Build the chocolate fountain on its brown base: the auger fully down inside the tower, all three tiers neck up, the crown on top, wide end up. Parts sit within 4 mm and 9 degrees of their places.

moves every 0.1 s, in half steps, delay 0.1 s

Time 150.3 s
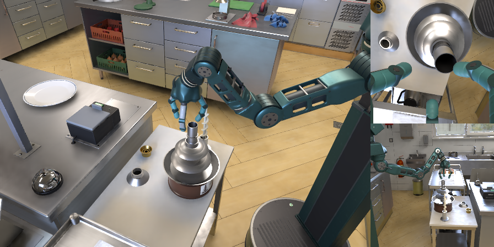C539 R497638423500600500575500434064t500460652i536520652m465520652e558625418

B560500508
B562500509
B559501510
B554501510
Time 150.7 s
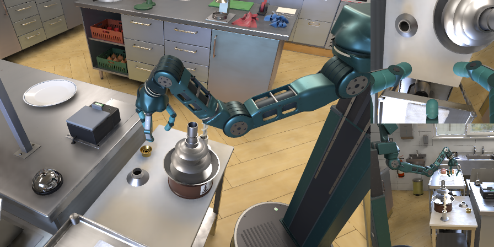C539 R471639410500600500577500436064t500460652i535520652m465520652e534625408

B546500507
B535500503
B522500503
hold
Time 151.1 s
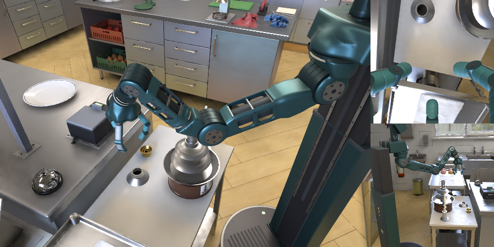C539 R455639402501600500578500438065t500460652i535520652m465520652e519625401

hold
hold
hold
hold
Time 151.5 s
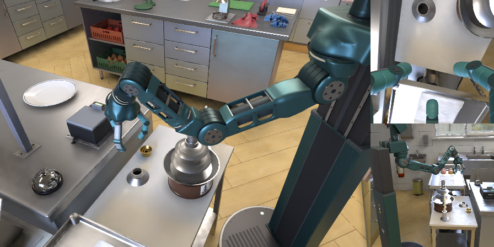C539 R457638402500600500578500438065t500460652i536520652m465520652e519625401

hold
hold
hold
hold
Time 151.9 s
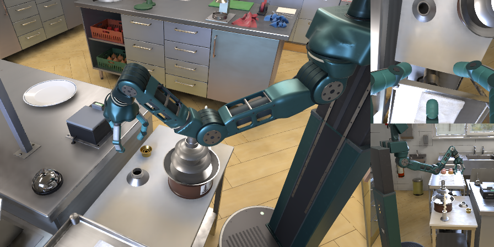C539 R457639402500600500578500438065t500460652i536520652m465520652e519625401

hold
R499514506
R497532516500502500500
R497552528502506502500
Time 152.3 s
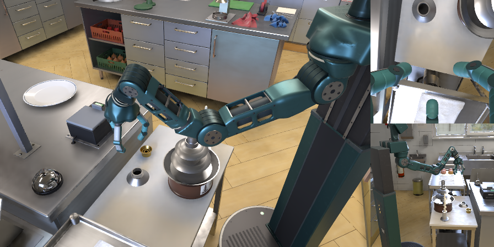C539 R456643404500600500577500437065t500460652i535520652m465520652e519627402

R498566536503510505500
R497576540503512505500
R497578538503512505500
R498566532503512505500
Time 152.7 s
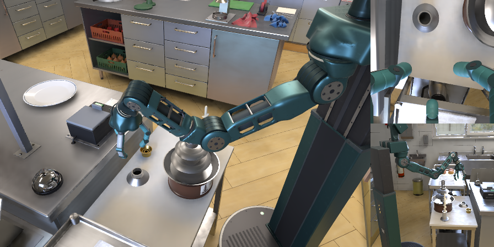C539 R456657412497600502572504431065t500460652i535520652m465520652e524637406

R498550524504510503500
R498546522504508503500
R497554526505510505500
R498570534505514505500
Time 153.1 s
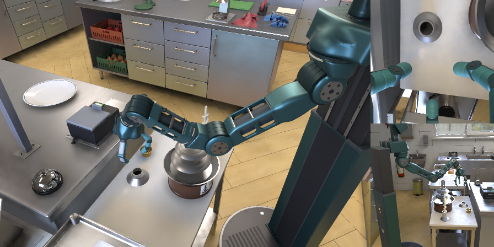C539 R455670418494600506566508425065t500460652i535520652m465520652e528643408

R497584540505516505500
R496592544507516505500
R496594544507516505500
R497586540505514505500
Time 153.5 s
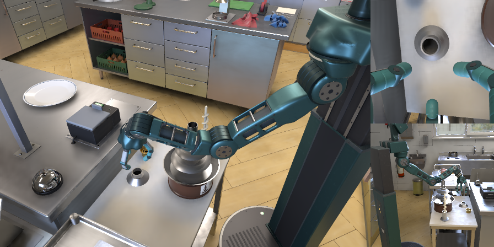C539 R454688426493599511557513419065t500460652i536520652m465520652e532650411

R498574534504510503500
R498556522504506503500
R498536512
R499518506
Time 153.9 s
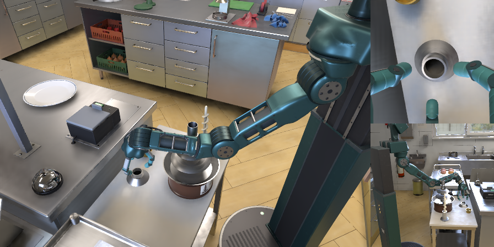C539 R454701432492599513553516416065t500460652i536520652m465520652e534651413

hold
hold
hold
R500514500t500504500i496498500m504498500
R500528500
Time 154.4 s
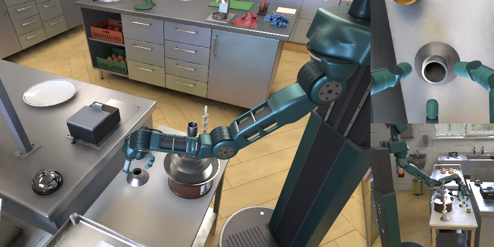C539 R454702432491599513553516416064t500460652i535520652m465520652e534651413

R500534500t500504500i496498500
R500534500t500504500i496498500m504498500
R500530500t500504500i496498500
R500522500t500504500i496498500m503498500
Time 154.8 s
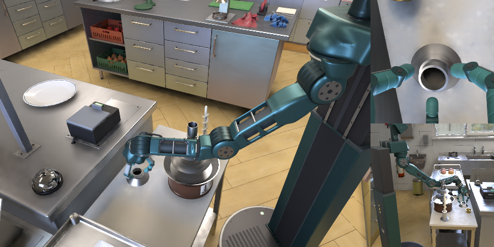C539 R454709432492599513553516417054t500465652i531518652m470518652e534651413

R500512500t500504500i496498500m503498500
Rt500504500i496498500m503498500
Rt500504500i496498500m503498500
Rt500504500i496498500m503498500
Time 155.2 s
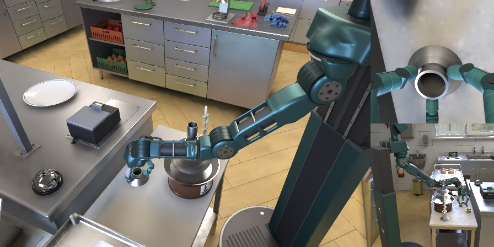C539 R454711432491599513553516417043t500471652i526515652m473515652e534651413

Rt500501500i501500500m500500501
Rt500503499i495497498m504498499
Rt500506498i491495497m508495497
Ri490494496m509495496
R500498500t500504499i494496498m506496498
R500486498
